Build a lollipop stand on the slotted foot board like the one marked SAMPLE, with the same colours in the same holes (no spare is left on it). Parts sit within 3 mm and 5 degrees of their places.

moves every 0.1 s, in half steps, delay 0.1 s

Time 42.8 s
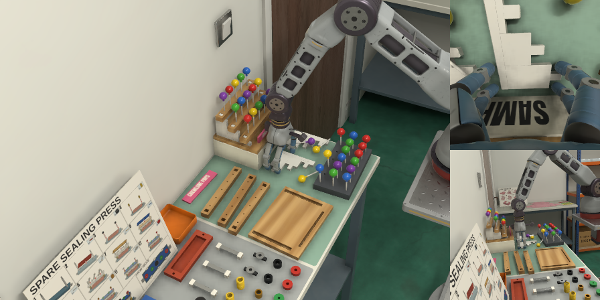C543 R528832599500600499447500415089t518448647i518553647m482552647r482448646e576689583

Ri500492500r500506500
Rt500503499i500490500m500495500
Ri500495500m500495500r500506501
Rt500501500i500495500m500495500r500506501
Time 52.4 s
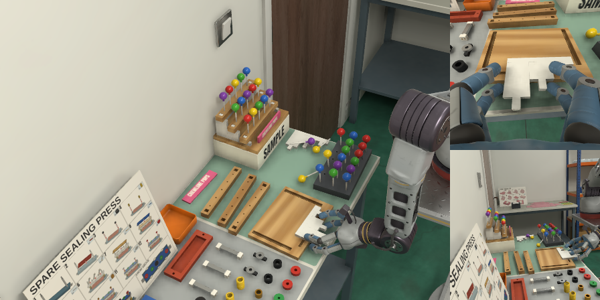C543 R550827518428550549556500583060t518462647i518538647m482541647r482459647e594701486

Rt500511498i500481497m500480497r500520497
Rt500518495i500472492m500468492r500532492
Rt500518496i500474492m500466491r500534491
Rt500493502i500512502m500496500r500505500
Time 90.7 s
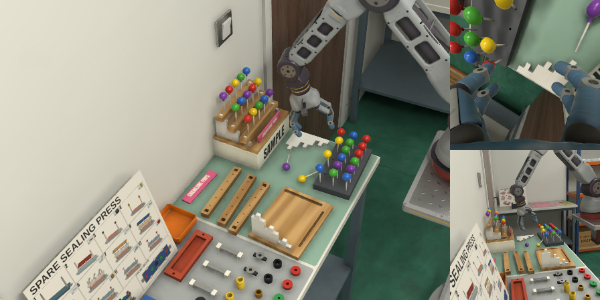C543 R555810613527596496404527495089t519447647i518552647m482552647r482448647e591676589

R470500529491440524500
R471502531493438523500
R471508527495436521500
R476516523496436518500
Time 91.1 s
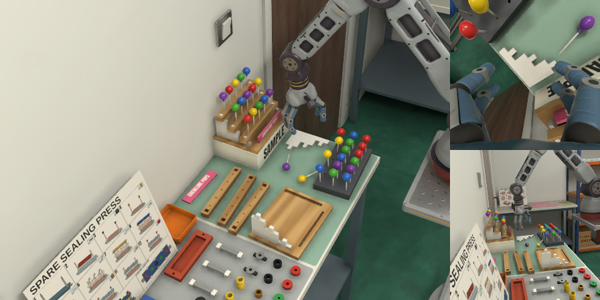C543 R548811620510599498414508449089t519447647i518552647m482552647r482448647e593675591

R479526518499436515500
R484534516500438513500
R489542510501450510500
R494546506500464506500
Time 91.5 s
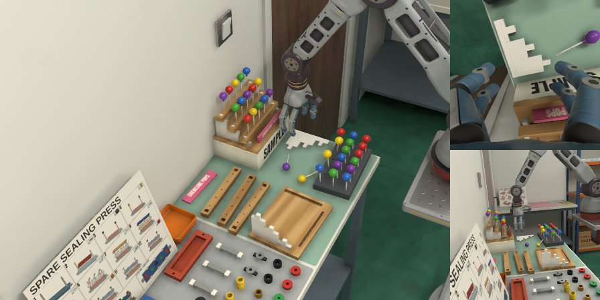C543 R544816623503600499439501421089t519447647i518552647m482552647r482448647e591678594

R497546503
R499542503501494502500
R500526500
hold
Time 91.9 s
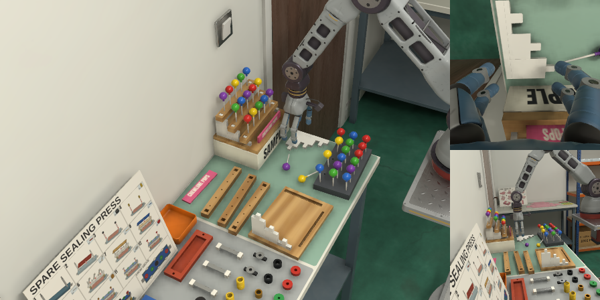C543 R544825623500600500448500414089t519447647i518552647m482552647r482448647e588683597

R500500500500500500500
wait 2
R498518501
R496534501501500502500
R496540501
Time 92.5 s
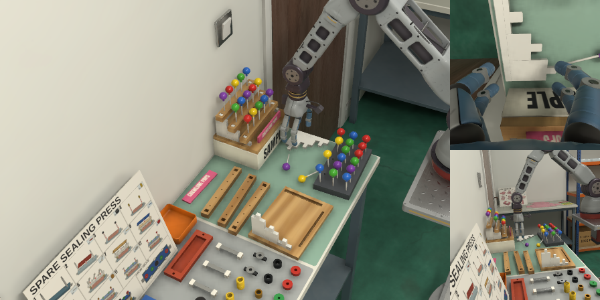C543 R543827624500600500448500414089t519447647i518552647m482552647r482448647e586685598

R500530500
R500520500
hold
R500504500500500500500
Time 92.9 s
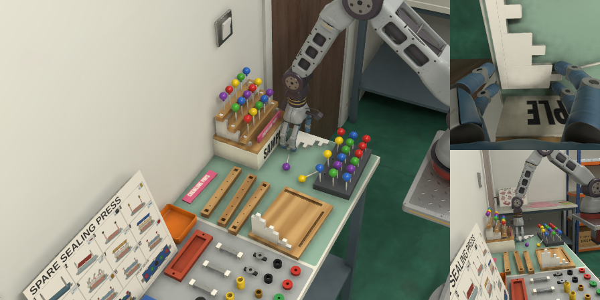C543 R543832624499600500448499414089t519447647i518552647m482552647r482448647e584688599

R500504500t500503500i500498500m500499500r500502500
Rt500506500i500495500m500496500r500505500
hold
Ri500494500m500495500r500505500
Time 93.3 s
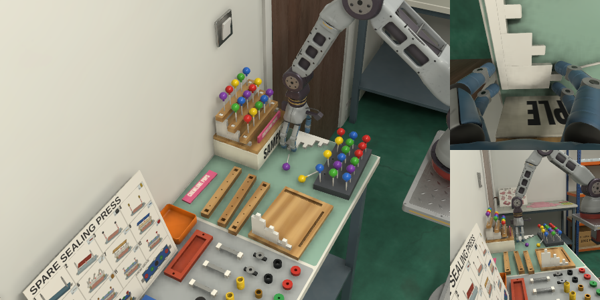C543 R543832624499600499448499414085t519451647i518551646m482552647r482450647e584688599

Ri500494500m500495500r500505500
Rm500495500r500501500
Rt500502499i500494500m500495500
Rt500503499m500494500
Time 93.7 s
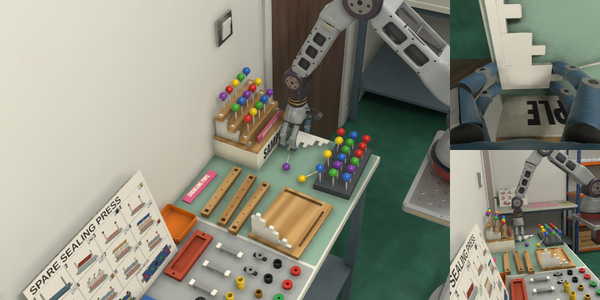C543 R543832624499600499448499415079t519453647i518548646m482548646r482452647e584688599

Rt500503500
Rt500503500i500491500m500492500r500508500
Rt500509500i500483499m500485499r500517499
Rt500514499i500477498m500478498r500525498
